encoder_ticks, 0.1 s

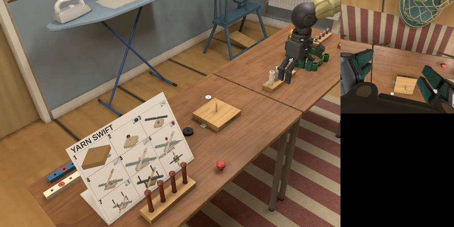R joints 151 36 41 122 -50 -67 56, 579 -152 280, 0 0 -100, 0 100 0, 112. Torso joints 491. Base. Camera -24 811 959, 66 -43 -61, -60 -80 -9
3769,2461,2517,3432,1478,1283,2683,112,491,0,0,2048

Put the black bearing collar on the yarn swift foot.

3768,2462,2516,3431,1477,1283,2682,112,491,-39,-1,2099
